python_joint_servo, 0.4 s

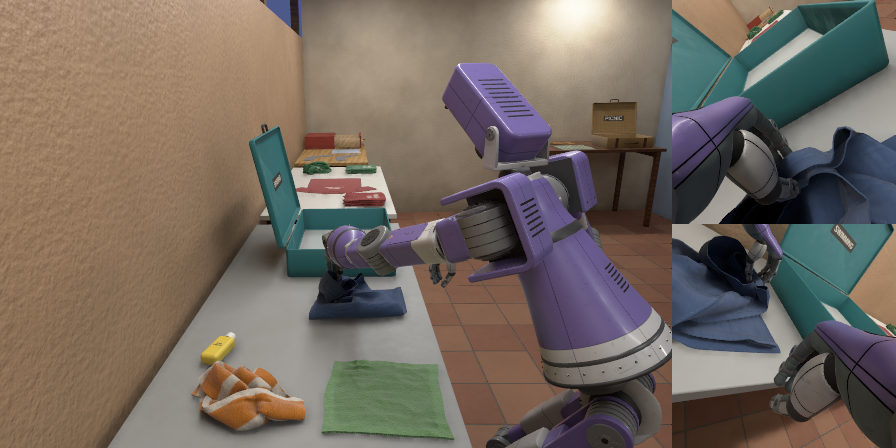R joints 11 51 -11 143 9 -69 49, 392 -232 74, 18 -1 -98, 98 -2 18, 12, tips 15 34 124, 21 60 125, 4 61 125, -12 61 122. L joints 93 -6 -61 28 69 -37 -23, 695 -96 54, 11 -12 -99, -70 70 -16, 25, tips 13 -24 125, 21 -64 125, 4 -65 125, -13 -65 122. Torso joints 404. Base. Camera -294 1048 683, 63 -72 -28, -76 -65 -2
right.servo_j([0.191, 0.899, -0.192, 2.490, 0.161, -1.211, 0.852])
right.gripper.move(0.012)
right.move_thumb(0.015, 0.034, 0.124)
right.move_index(0.021, 0.060, 0.125)
right.move_middle(0.004, 0.061, 0.125)
right.move_ring(-0.012, 0.061, 0.122)
left.servo_j([1.629, -0.103, -1.072, 0.496, 1.198, -0.652, -0.409])
left.gripper.move(0.025)
left.move_thumb(0.013, -0.024, 0.125)
left.move_index(0.021, -0.064, 0.125)
left.move_middle(0.004, -0.065, 0.125)
left.move_ring(-0.013, -0.065, 0.122)
torso.move(0.404)
base.move(0.000, 0.000, 0.000)

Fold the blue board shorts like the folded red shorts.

right.servo_j([0.190, 0.898, -0.193, 2.488, 0.159, -1.209, 0.852])
right.move_thumb(0.015, 0.033, 0.124)
left.servo_j([1.629, -0.112, -1.119, 0.465, 1.294, -0.567, -0.468])
left.gripper.move(0.036)
left.move_thumb(0.014, -0.020, 0.124)
left.move_index(0.021, -0.072, 0.125)
left.move_middle(0.004, -0.072, 0.125)
left.move_ring(-0.013, -0.072, 0.122)
